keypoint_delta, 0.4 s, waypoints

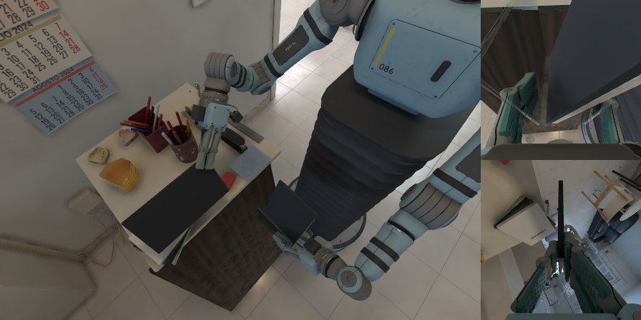R -136 498 296, -26 64 -72, 58 -49 -65, 7. L 88 754 173, -53 56 63, 76 -1 65, 70. Camera 1661, -7 86 51, 100 8 0

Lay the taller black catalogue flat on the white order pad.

R502512486446463502446489514 L500499500494500493507499506
